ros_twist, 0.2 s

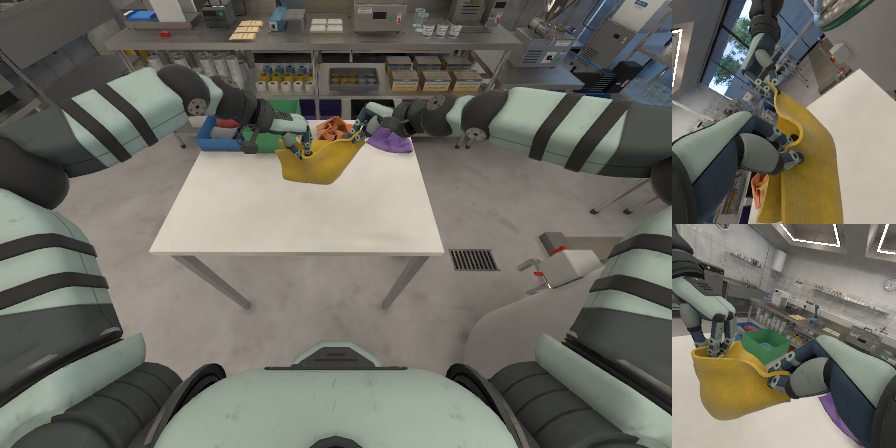R 597 -44 1085, 7 60 -80, 92 27 28, 0, tips 13 31 105, 20 40 105, 5 40 106, -11 38 103. L 580 78 1050, 9 -19 -98, -39 90 -21, 0, tips 16 -29 105, 19 -43 106, 3 -41 106, -10 -38 102. Base. Head 0 56. Camera 126 0 1412, 56 0 -83, 0 -100 0

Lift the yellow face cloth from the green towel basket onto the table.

right_twist: {linear: {x: 0.018, y: -0.003, z: 0.064}, angular: {x: -0.41, y: -0.48, z: 0.06}}
right_gripper: {position: 0.000}
right_thumb: {thumb_x: 0.000, thumb_y: 0.000, thumb_z: 0.000}
right_index: {index_x: 0.000, index_y: 0.000, index_z: 0.000}
right_middle: {middle_x: 0.000, middle_y: 0.000, middle_z: 0.000}
right_ring: {ring_x: 0.000, ring_y: 0.000, ring_z: 0.000}
left_twist: {linear: {x: 0.017, y: -0.008, z: -0.013}, angular: {x: -0.04, y: -0.03, z: 0.42}}
left_gripper: {position: 0.000}
left_thumb: {thumb_x: 0.000, thumb_y: 0.000, thumb_z: 0.000}
left_index: {index_x: 0.000, index_y: 0.000, index_z: 0.000}
left_middle: {middle_x: 0.000, middle_y: 0.000, middle_z: 0.000}
left_ring: {ring_x: 0.000, ring_y: 0.000, ring_z: 0.000}
cmd_vel: {linear: {x: 0.000, y: 0.000}, angular: {z: 0.00}}
head: {pan: 0.00, tilt: 0.00}
